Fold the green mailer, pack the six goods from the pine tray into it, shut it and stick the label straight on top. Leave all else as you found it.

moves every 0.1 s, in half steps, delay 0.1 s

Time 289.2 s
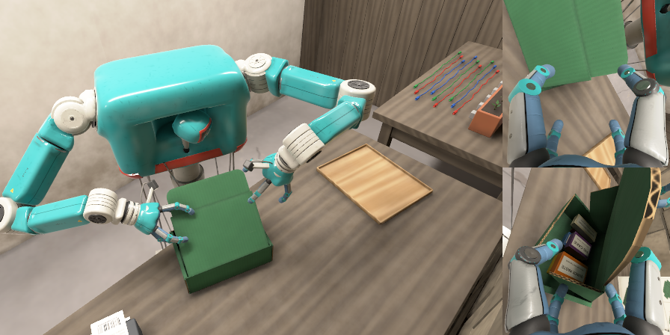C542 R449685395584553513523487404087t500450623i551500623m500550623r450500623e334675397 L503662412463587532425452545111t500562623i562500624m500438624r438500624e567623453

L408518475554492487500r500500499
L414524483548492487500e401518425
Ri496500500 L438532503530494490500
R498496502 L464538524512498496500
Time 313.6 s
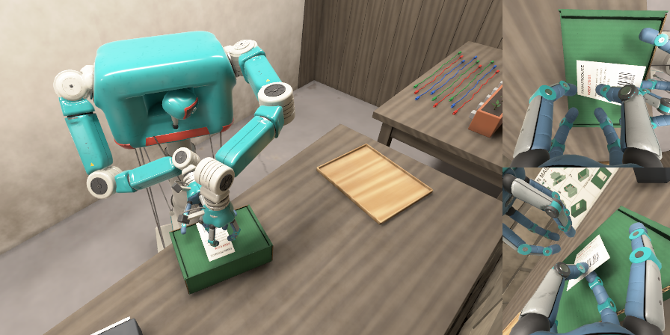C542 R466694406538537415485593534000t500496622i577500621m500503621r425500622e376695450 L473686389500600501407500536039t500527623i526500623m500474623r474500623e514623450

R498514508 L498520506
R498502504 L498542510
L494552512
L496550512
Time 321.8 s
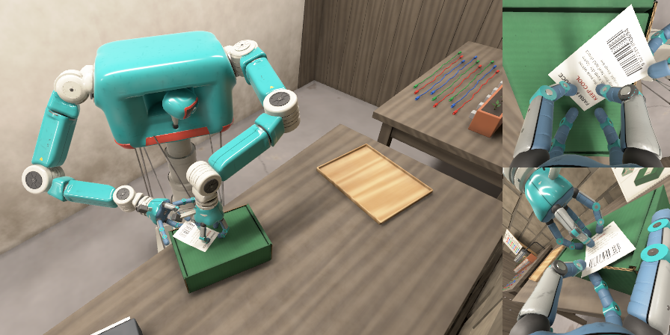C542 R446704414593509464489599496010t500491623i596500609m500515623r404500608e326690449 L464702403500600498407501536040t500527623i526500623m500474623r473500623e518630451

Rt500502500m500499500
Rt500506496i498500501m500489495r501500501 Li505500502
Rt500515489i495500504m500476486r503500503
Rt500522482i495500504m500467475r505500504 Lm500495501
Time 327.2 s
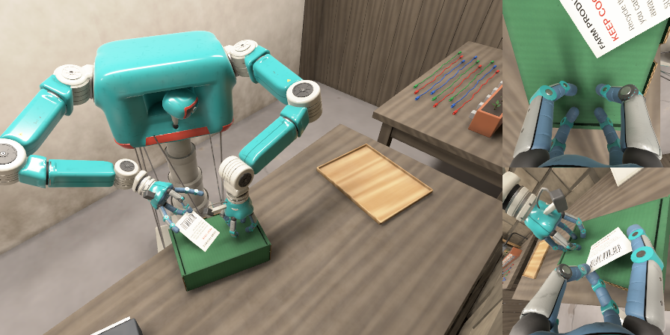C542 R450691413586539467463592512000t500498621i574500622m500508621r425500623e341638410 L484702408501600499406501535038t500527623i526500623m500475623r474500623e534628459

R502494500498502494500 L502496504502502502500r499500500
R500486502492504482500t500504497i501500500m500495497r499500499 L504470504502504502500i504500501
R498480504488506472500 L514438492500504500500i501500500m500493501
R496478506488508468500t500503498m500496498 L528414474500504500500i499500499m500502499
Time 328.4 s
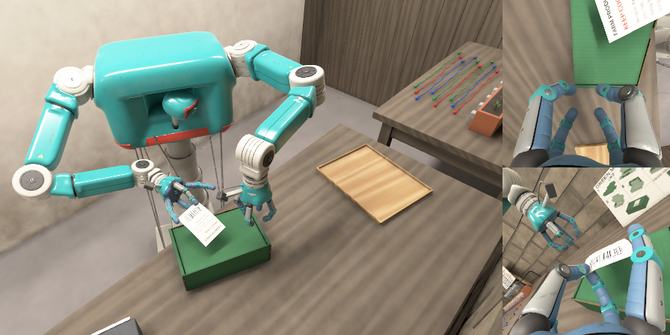C542 R457682413580503440498600502000t500498621i576500622m500508621r423500622e347666419 L496677398500600500408500538040t500527623i527500623m500473623r474500623e535616460

R542492496502534502500
R542492496502534502500e590526523
R540492496504532502500e586516525
R534492498510526506500e572510523
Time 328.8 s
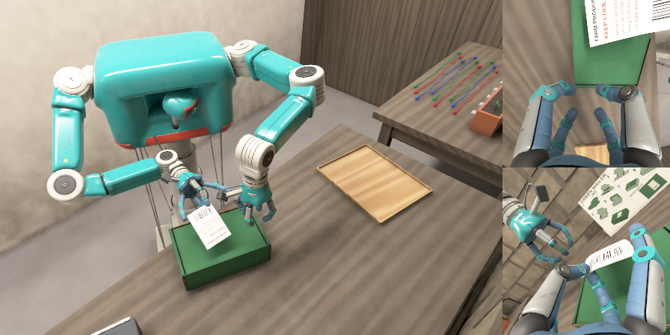C542 R466681411562505422497600505000t500498621i577500621m500508621r423500622e366674423 L496677398500600500408500538040t500527623i527500623m500473623r474500623e535616460

R524492498518518508500e550510521
R512492496524510510500e524514518
R504492496528502512500e510518518
R502492496530500512500e508522520
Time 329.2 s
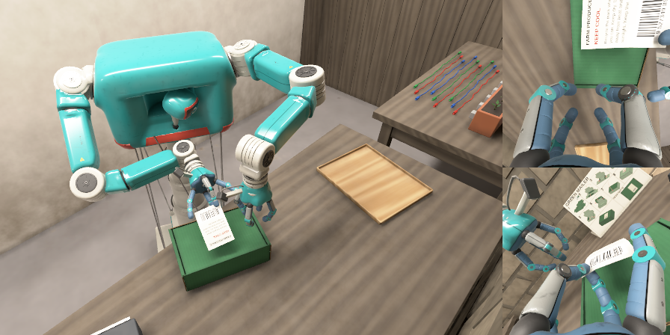C542 R471680410550519415493598518000t500498621i577500621m500508621r423500622e377676428 L496677398500600500407500538040t500527623i527500623m500473623r474500623e535616460

R502492498526498510500e508518520
R500494498e504510510
hold
R498498502500500500500
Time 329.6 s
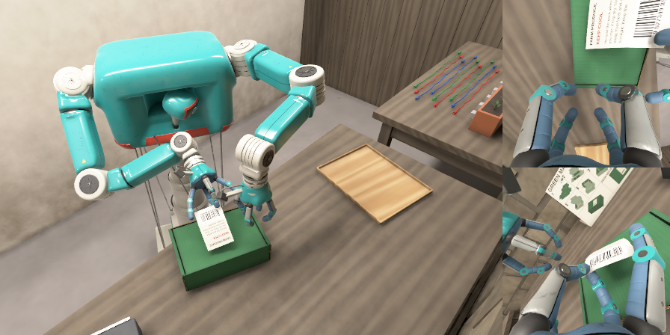C542 R471680409548537421486593534000t500498621i577500621m500508621r423500622e379680431 L496677398500600500408500538040t500527623i527500623m500473623r474500623e535616460

hold
R500496502
hold
hold
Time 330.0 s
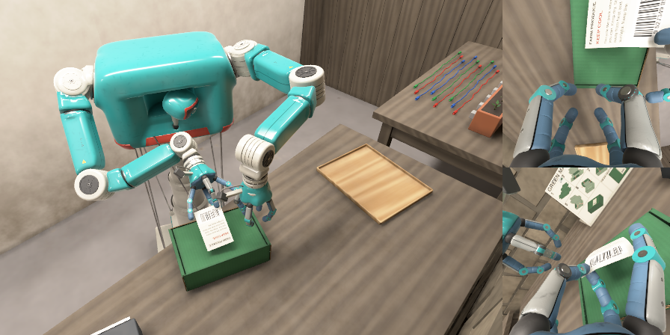C542 R471680409548537421485593535000t500498621i577500621m500508621r423500622e379680431 L496677398500600500408500538040t500527623i527500623m500473623r474500623e535616460

R500496502
hold
hold
R498504502496498506500 L468504484494500498500
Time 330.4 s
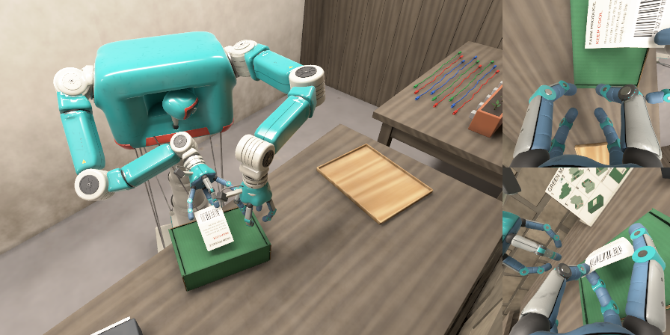C542 R471680409548537421486593535000t500498621i577500621m500508621r423500622e379680431 L496677398500600500407500538040t500527623i527500623m500473623r474500623e535616460

R498510500494496514500e498504504 L438510465488500496500
R496514498494494516500e496506506 L424512459486500494500
R498514500494492516500e496506506 L426512459484500494500
R500516502494494516500e496506504 L426514461484500494500
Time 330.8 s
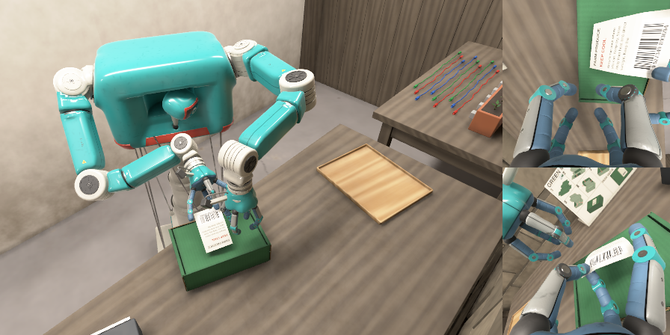C542 R471682409547538421479592532000t500498621i577500621m500508621r423500622e378680431 L488679393502600495408504538040t500527623i527500623m500473623r474500623e526617455

R498514500494494514500e496506504 L432512463486500494500
R498506500496496508500 L458506478492500496500
L486500494
L500496502498500500500
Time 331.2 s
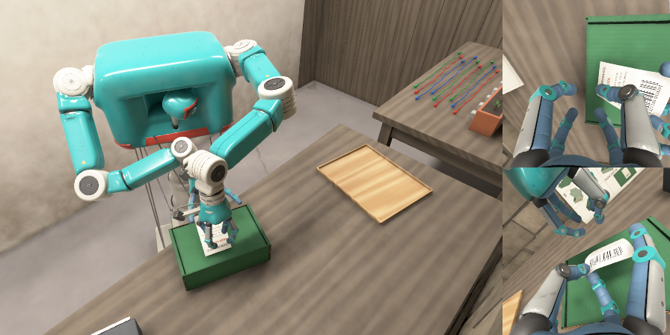C542 R471685409547540421467591526000t500498621i577500621m500508621r423500622e377681432 L472682384507599485408512537040t500527623i527500623m500473623r474500623e513619450

hold
hold
R500510502 L498508504
R500522504e494522520 L498520506
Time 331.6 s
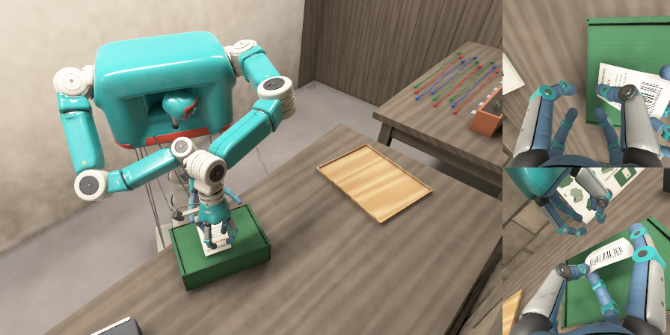C542 R471685409547540421467591526000t500498621i577500621m500508621r423500622e377681432 L472682384507598484408512537040t500527623i527500623m500473623r474500623e514619450

R496526508502502496500e492536536 L496526508
R494524510502504492500e489540544 L496522508
R494524512502504490500e489540546 L498522510
R496524512504504490500e490532538 L498522508
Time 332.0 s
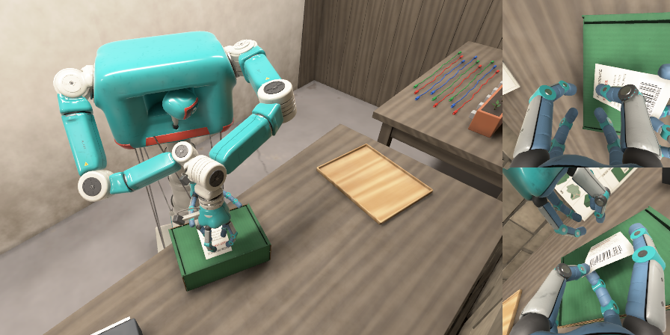C542 R471690410547539421469591527000t500498621i577500621m500508621r423500622e376688439 L472687385506598484408512537040t500527623i527500623m500473623r474500623e514622450

R494526512504504490500e490522526 L498524508
R494522510504504490500e490514518 L496522508
R496512506 L498512506
hold
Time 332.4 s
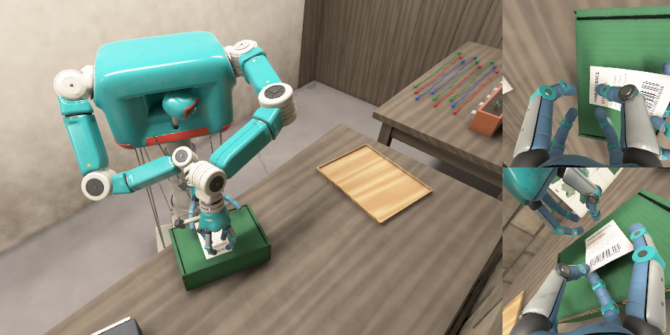C542 R469697412548538421478592531000t500498621i577500621m500508621r423500622e374693445 L471693387506598484408512537040t500527623i527500623m500473623r474500623e514624450

R500498502
hold
R500498502500500498500 L500500500
L500514500
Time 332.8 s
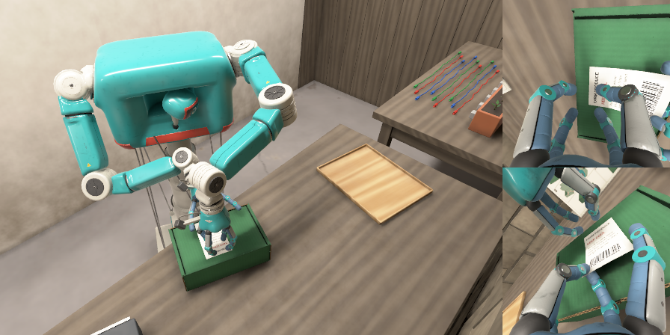C542 R469697412548538421478592531000t500498621i577500621m500508621r423500622e373693445 L471694387506598484408512537040t500527623i527500623m500473623r474500623e514625450

L500530498
L500532498
L500526502
L500520502
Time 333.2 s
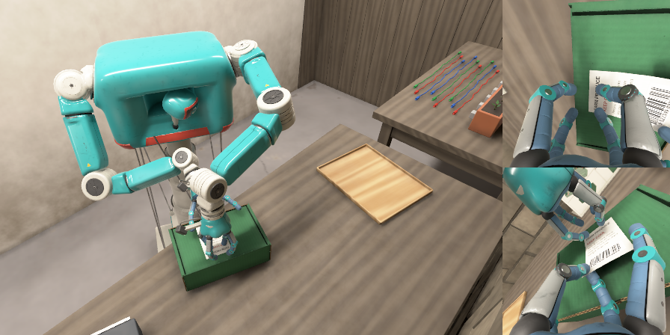C542 R469697412548538421479593532000t500498621i577500621m500508621r423500622e373694446 L471699386506599484408512537040t500527623i527500623m500473623r474500623e513628450

L500516502
L502514502
Rt500503499 L502514500r498500501
R500496500t500501499m500498499
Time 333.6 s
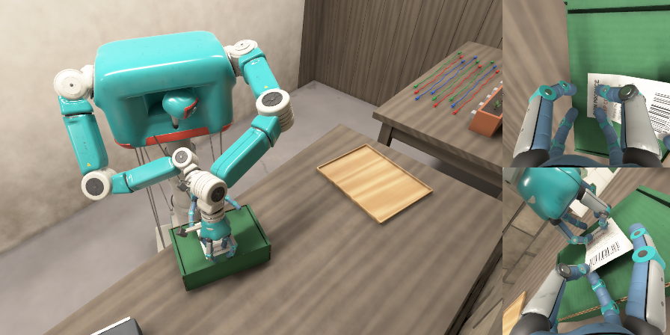C542 R469697412548538421479593531000t500498621i577500621m500508621r423500622e373693446 L471701386506598484408512537039t500526622i527500623m500473623r475500622e513629450

R500494500t500499500m500501500 L502512500500500498500t500501501
R500492500502502500500t500498500m500502500 Lr497500502
R500492500t500496500m500504500
R500494502500500498500t500495500m500504500 Lt500501502
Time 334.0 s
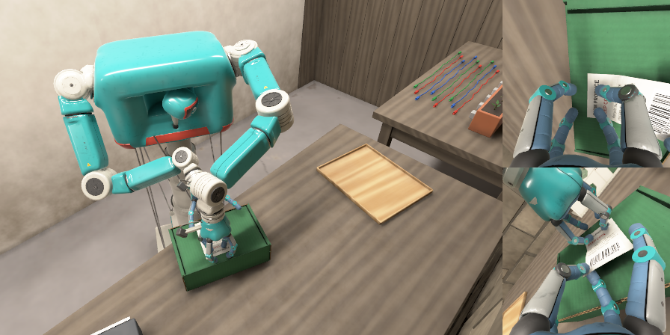C542 R469697412548538421479593532000t500497621i577500621m500509621r423500622e374693446 L471701386506599484408512537039t500526622i527500623m500473623r475500622e513630450

R500494502500500498500t500489501i509500495m500509500r490500495 Lr496500502
R500494500t500489502i514500492m500509501r488500493 Lt500502502
R500494500m500509501r489500493
Rt500496501i509500494m500507501 Lr495500502
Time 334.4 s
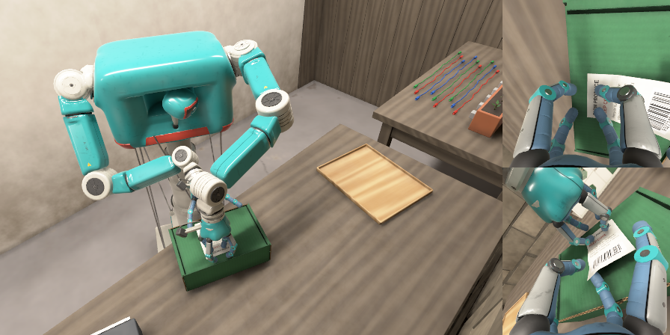C542 R469696412548538421480593532018t500487622i583500618m500519622r415500618e374693446 L471701386506599484408511538039t500525623i527500623m500473623r475500623e513629450

R500498500t500498500i507500494r490500491 Lt500503501
Ri506500495m500502500
hold
Ri502500499m500499500 Lr494500502
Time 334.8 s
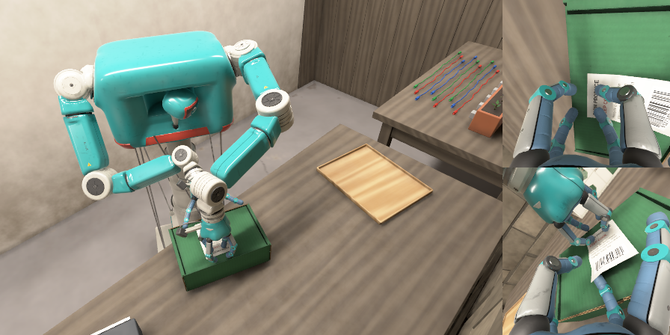C542 R469695413548538421480593532029t500483623i593500610m500525623r410500614e374693446 L471701386506599484408511538039t500525623i527500623m500473623r475500623e513629450

Ri501500499r494500495 Lt500504501
Rm500498500
R500500498m500497499r497500497 Lr493500503
Ri501500499
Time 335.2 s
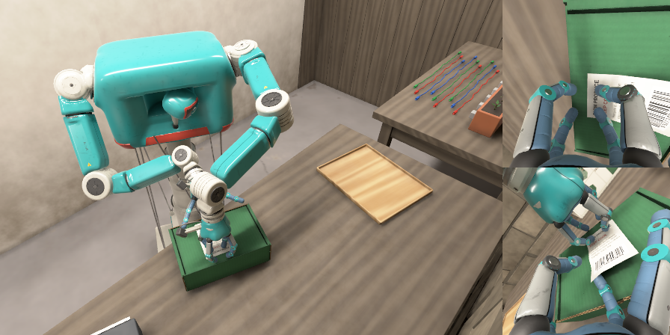C542 R469695413548538421480593532028t500482623i595500609m500524623r405500610e374693446 L471701386506599484408511537039t500526623i527500623m500473623r475500623e513630450

Rm500497499
Rm500498500 Lt500504502r492500503
Rr498500498 Lt500505502
Rr498500498
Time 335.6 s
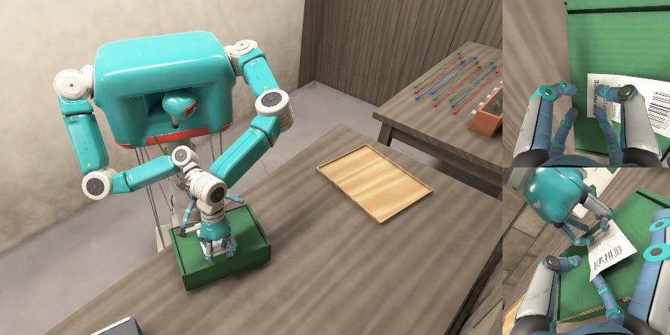C542 R469696412548538421480593532025t500482623i596500608m500521623r407500611e374693446 L471701386506599484408512537039t500526623i527500623m500473623r475500623e512629450

Rr498500498 Lr491500503
Rr498500498
Rr496500496
R500500502m500500501
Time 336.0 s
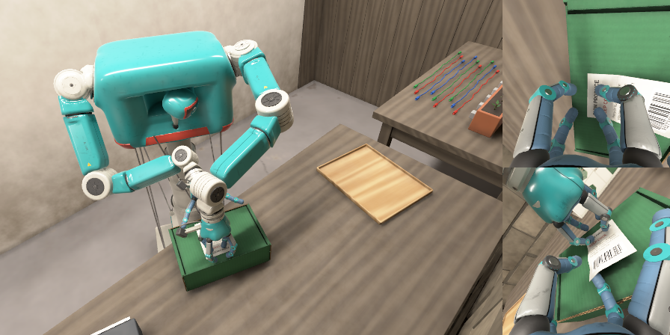C542 R469696412548538421480593532025t500482623i596500608m500521623r408500612e374693446 L471701386506599484408512537039t500526623i527500623m500473623r475500623e512629450

R498500504 Lt500506502r490500503
R496500508
R496500510
Lr490500503
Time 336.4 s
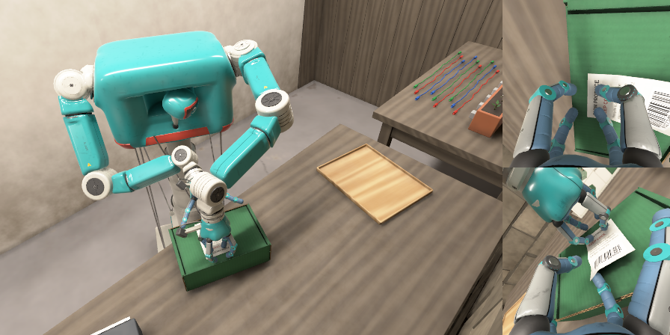C542 R469696413547538420480593532026t500482623i596500608m500522624r408500612e373694446 L471701386506599484408512537039t500526623i527500623m500473623r475500623e512629450

Rm500498498 Lr490500503
Lt500506501
Lr489500503
hold
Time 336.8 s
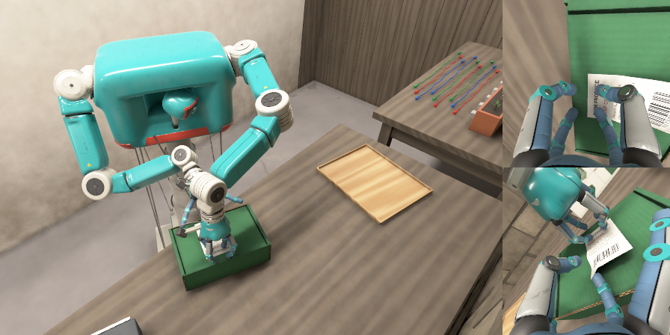C542 R468696414547537420480593532026t500482623i596500608m500522624r408500612e373694447 L471701386506599484408512537040t500526623i527500623m500473623r474500623e512629450

Rm500498500
R500500502m500498500
R496500510 Lr489500503
R494498518
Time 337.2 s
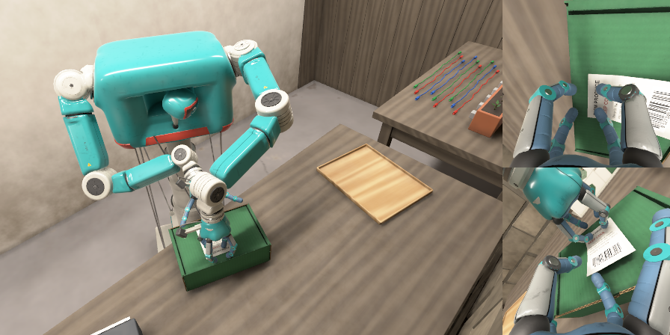C542 R468696414548538421480593532024t500482623i596500608m500520623r408500612e373694447 L471701386506599484408512537041t500528623i527500623m500473623r474500623e512629450

R490496524
R486488526e492504504 Lt500504502
R476478522498498498500e480502496
R462468512496496496500t500499500 Lt500503502r488500503
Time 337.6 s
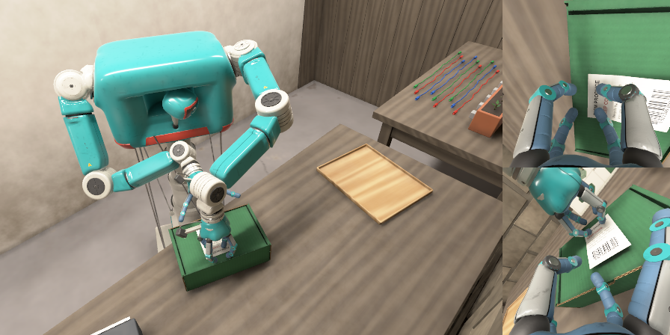C542 R466696419548538421480593532022t500482623i596500608m500518623r408500612e372696449 L471701386506599484408512537041t500528623i527500623m500473623r474500623e512629450

R444462499494494494500
R430462489490492494500t500497500m500502500e420494479 Lt500503501
R418474481490490494500e396486479
R410484479490490494500t500496500m500504500e380480487
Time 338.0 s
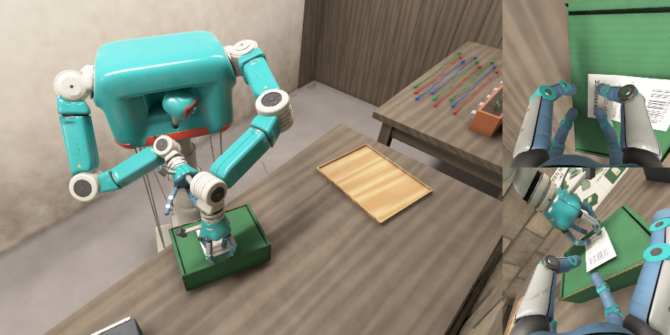C542 R454688420553532421483595527024t500481623i596500608m500519623r408500612e360695446 L471701386506599484408511537041t500527624i527500623m500473623r473500623e512629450

R406488477490490492500e372472494
R406488477490490492500t500496500m500504500e370462500 Lt500502501
R408488477490490494500e370450508
R408488477490490494500t500497500m500504500e374440519
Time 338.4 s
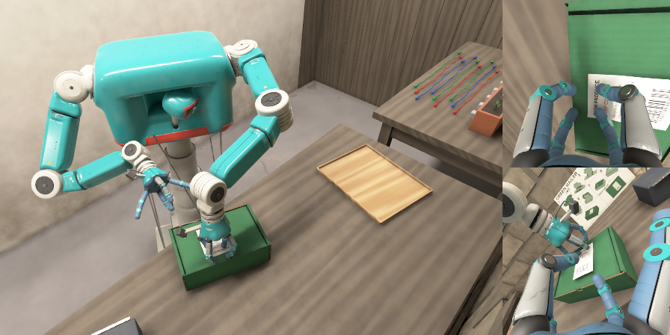C542 R437685416559524423486597520031t500477623i596500608m500522623r408500612e332689444 L471701386506599484408512537041t500527623i527500623m500473623r473500623e512629450

R408490477490490492500t500498500e378432529
R420492479492492494500
R458494488496494496500r498500498
R490496496498498498500
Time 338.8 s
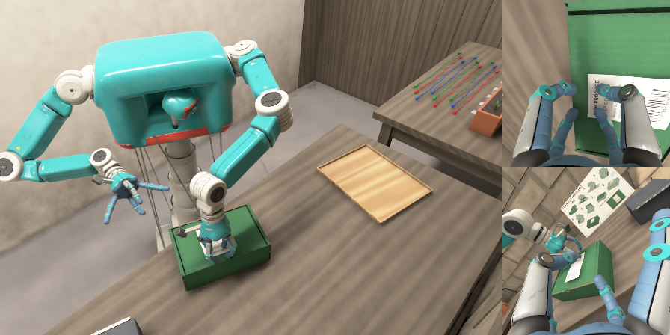C542 R417683411566516426490599512038t500474623i596500608m500526623r408500612e307675449 L471701386506599484408512537041t500527623i527500623m500473623r473500623e512630450

Lt500501501
Rr498500498
R500500498 L504508504t500501500
L504492506
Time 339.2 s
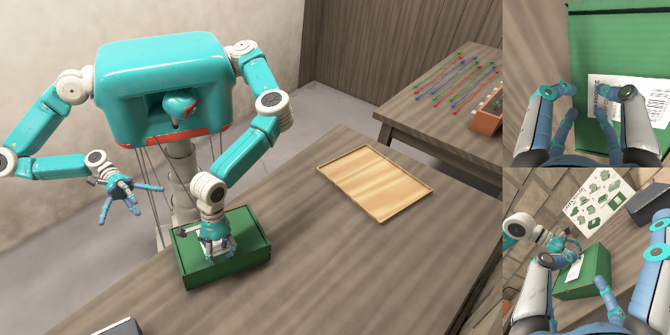C542 R413683410567514427491599510039t500474623i596500608m500526623r409500613e305674450 L471701386506599484408512537041t500527624i527500623m500473623r473500623e512629450

Rr496500497 L500478514504498500500
L488478530510498504500t500499500
L477488546516500506500r506500499
Rr497500497 L477496552518500508500r510500498
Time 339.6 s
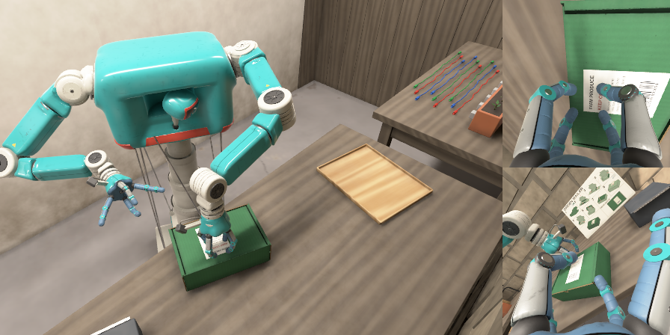C542 R414683409567514427491599510039t500474623i596500608m500526623r409500613e305674450 L471699388506599487408510537042t500528624i527500623m500473623r464500626e514628450

Rr497500497 L481500546516500508500
Rr497500497 L488510530512500504500
L494520514506500502500
L498526504r501500499
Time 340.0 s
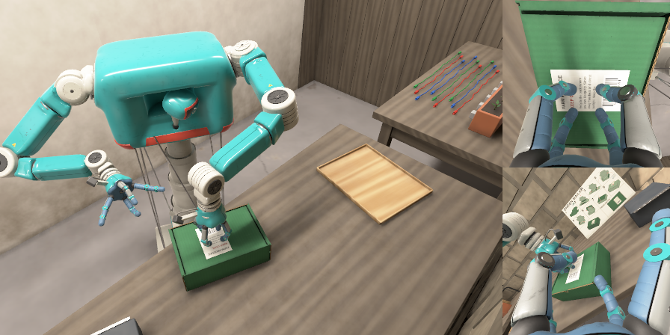C542 R414683409567514427491599510039t500474623i596500608m500526623r407500612e305674450 L466698398500600498407501538040t500527624i527500623m500473623r472500624e516628450

L500522502
L500512502
Lr501500500
L500512502
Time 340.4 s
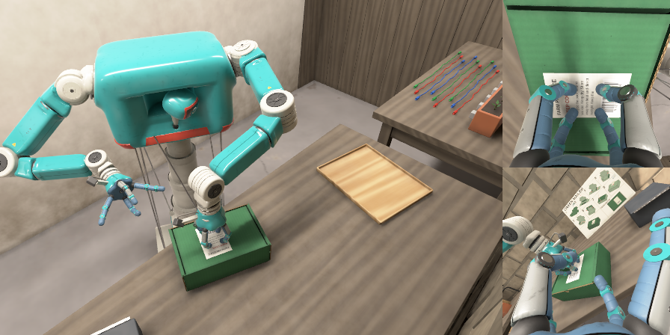C542 R413683410567514427491599510039t500474623i596500608m500526623r407500611e305674450 L466702399500600499407501537040t500527624i527500623m500474623r473500623e515630450

L498506504
R500498500 L496490510
L492478520r501500500
L488482530
L486502536
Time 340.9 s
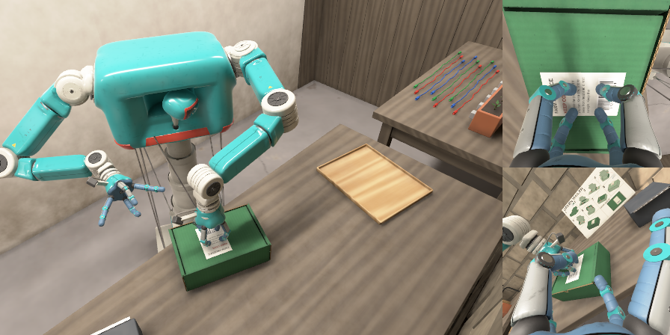C542 R414683409567514427491599510039t500474623i596500608m500526623r407500611e305674450 L465700401500600500407500538040t500527624i527500623m500473623r474500623e517629451

L492520522
L498524506
L500514500
hold
